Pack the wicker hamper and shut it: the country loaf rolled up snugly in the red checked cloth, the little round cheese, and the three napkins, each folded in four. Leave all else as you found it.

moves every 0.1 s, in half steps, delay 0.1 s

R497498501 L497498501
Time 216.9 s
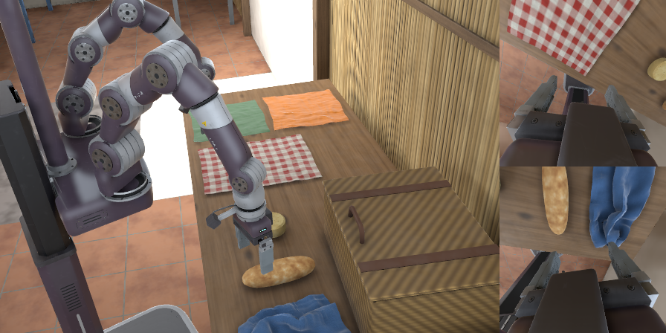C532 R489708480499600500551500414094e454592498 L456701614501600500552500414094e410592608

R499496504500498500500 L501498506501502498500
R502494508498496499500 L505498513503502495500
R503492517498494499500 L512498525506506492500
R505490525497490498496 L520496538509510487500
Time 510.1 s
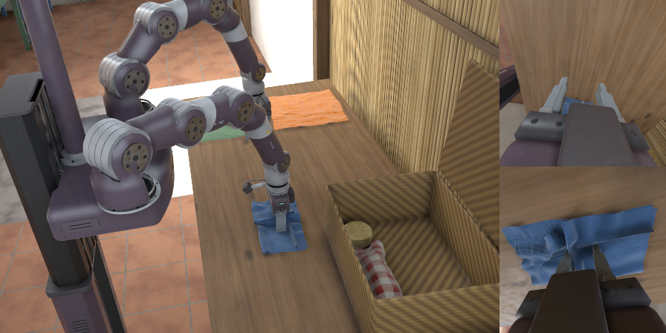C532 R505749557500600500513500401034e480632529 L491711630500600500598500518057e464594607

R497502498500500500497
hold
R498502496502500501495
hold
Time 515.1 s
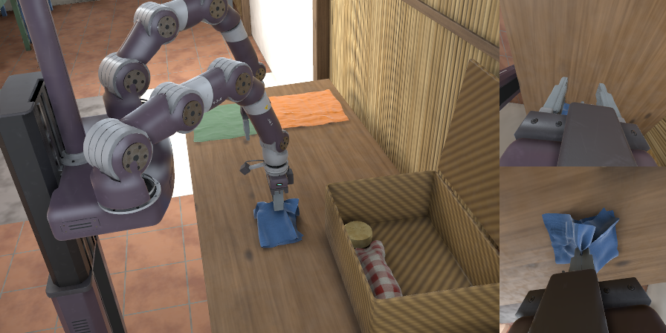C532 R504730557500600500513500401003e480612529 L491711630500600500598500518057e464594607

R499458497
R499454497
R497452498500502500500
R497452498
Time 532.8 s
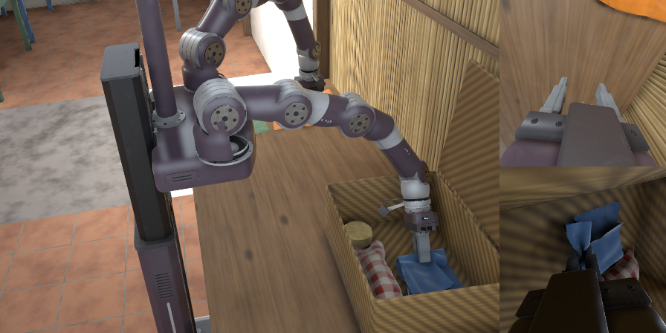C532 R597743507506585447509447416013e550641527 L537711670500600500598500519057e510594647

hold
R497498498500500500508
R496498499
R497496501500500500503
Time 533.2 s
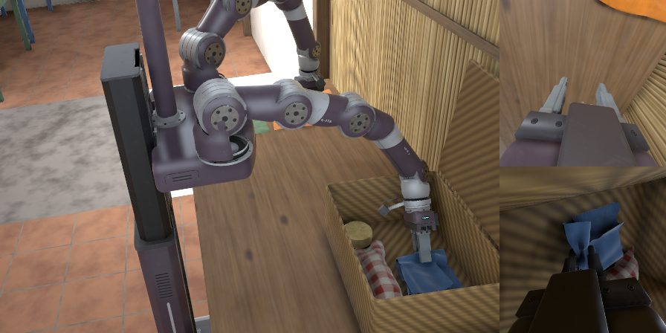C532 R597743507506585447509447416021e550641527 L537711670500600500598500519057e510594647

R499494502
R499496504
R496496509
R495496514503500499500
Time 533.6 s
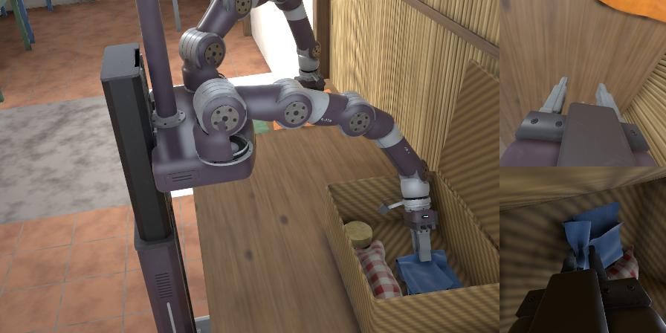C532 R597743508506585447509447416024e550641528 L537711670500600500598500519057e510594647

R496496519
R496496524503500499503
R496494524
R495492521504500501504
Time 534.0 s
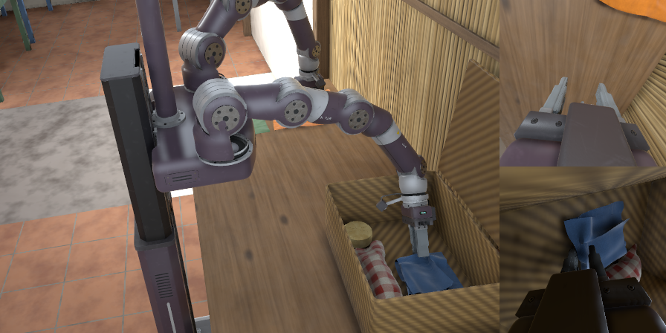C532 R597742512506585448509448415024e549640530 L537711670500600500598500519057e510594647

R495492518
R494486515507500500505
R494470513513500502500
R494454513518500503506
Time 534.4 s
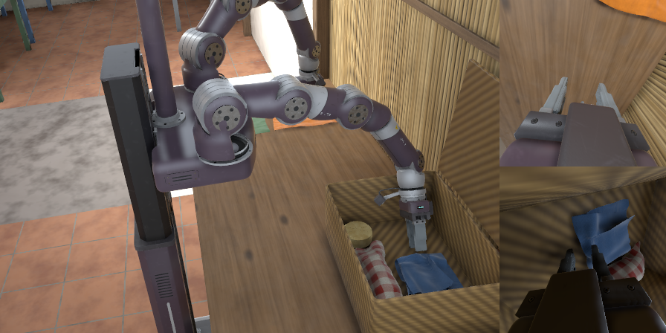C532 R596740517506588452510452413033e550633532 L538711670500600500598500519057e510594647

R492444512522500503500
R491440506523500502504
R490442500520500502500
R488444496519500504503
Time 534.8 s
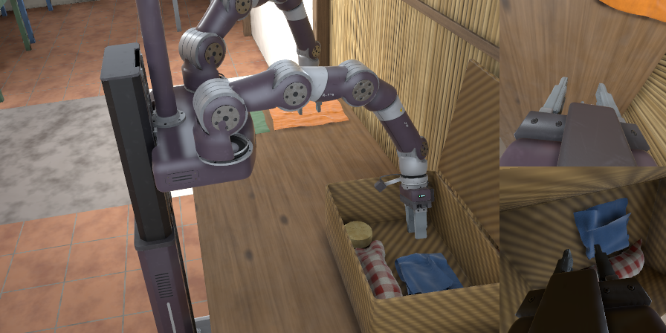C532 R595728520505594466511466407043e551616528 L537711670500600500598500519057e510594647

R486444493519502504500
R484442489518500503503
R481440485518500503500
R480440484519500504503
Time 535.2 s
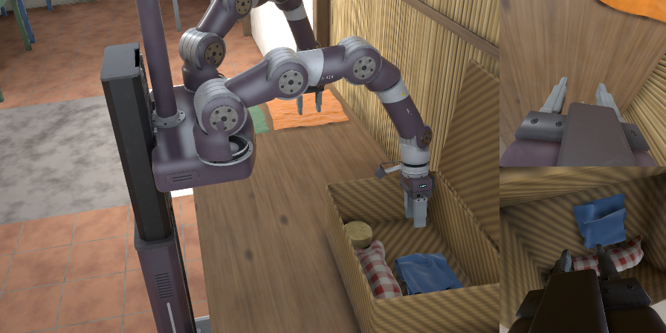C532 R592716518503598479511479403049e550600522 L538711670500600500598500519057e510594647

R478442482518500503500
R479446481515500503500
R481450482515500503500
R481454485515500503504
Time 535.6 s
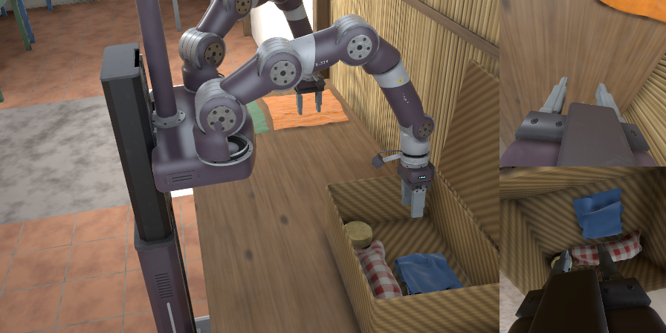C532 R588704515502600491511491401052e546588515 L537711669500600500598500519057e510594647

R483462486510500502500
R486470488509500501500
R491480492
R493488493503500502500
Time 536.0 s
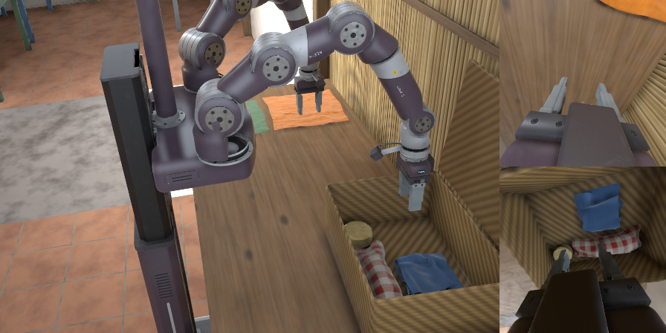C532 R585697513501600499511499401056e544583511 L537711669500600500598500519057e510594647

hold
R498498499
hold
hold
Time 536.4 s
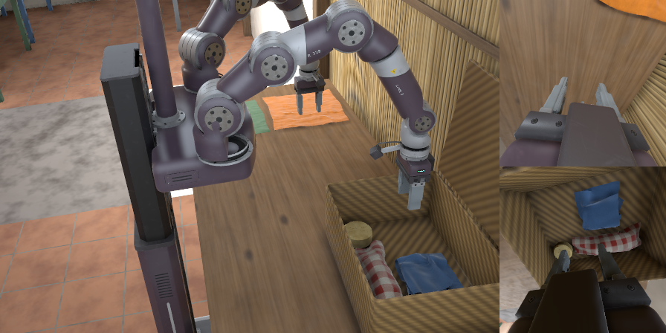C532 R585696512500600500511500401056e543582510 L538711669500600500598500519057e510594647

R500502493
R506506485501500498493
R513514475499500497500
R516520467499500497493
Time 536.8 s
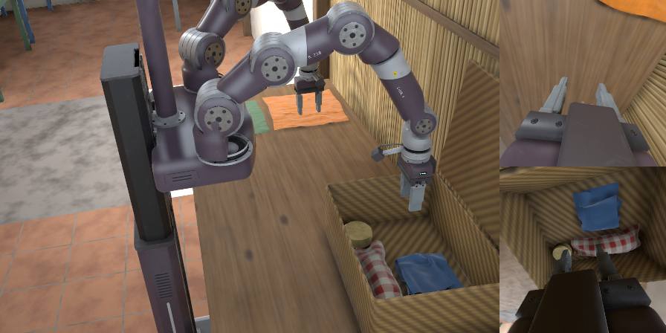C532 R586698509501600500511500401049e544584509 L537711670500600500598500519057e510594647

R520528458501500496500
R524532451501500496492
R528538446501500496500
R529540444501502496492
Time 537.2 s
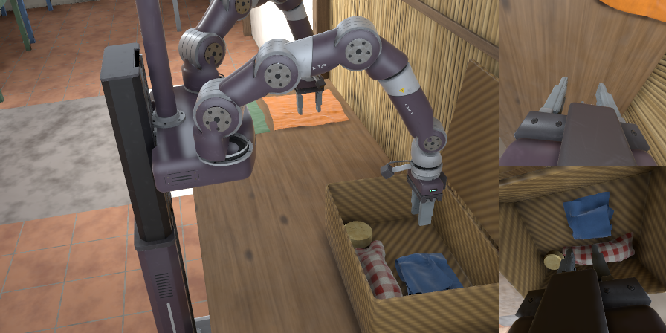C532 R592705500503600501512501401033e548591502 L538711669500600500598500519057e510594647

R529542444499502494500
R528542446499500494493
R525544449500500493500
R523544453500500493494
